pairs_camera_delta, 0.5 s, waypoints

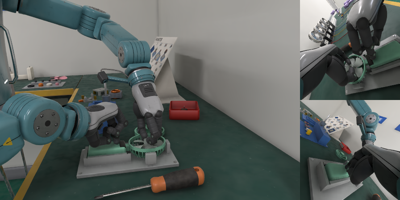R -76 91 546, 30 71 63, 47 -69 55, 0, tips 21 44 80, 17 47 124, 6 44 74. L -4 98 561, 2 97 26, -44 -22 87, 4, tips 18 -32 107, 18 -59 108, 6 -45 63. Base. Camera 278, -3 -96 -26

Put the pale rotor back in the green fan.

R: position x=+2 y=+21 z=+1 rotation rx=-2.2 ry=-0.1 rz=+1.1 thumb thumb_x=+0 thumb_y=-1 thumb_z=+0 index index_x=+3 index_y=-13 index_z=-6 middle middle_x=+0 middle_y=+0 middle_z=+0 | L: position x=+1 y=+4 z=+1 grip=+1 thumb thumb_x=+0 thumb_y=+1 thumb_z=+0 index index_x=+0 index_y=-1 index_z=+0 middle middle_x=+0 middle_y=+0 middle_z=+1 | base forward=+0 left=+0 turn_left=+0.0
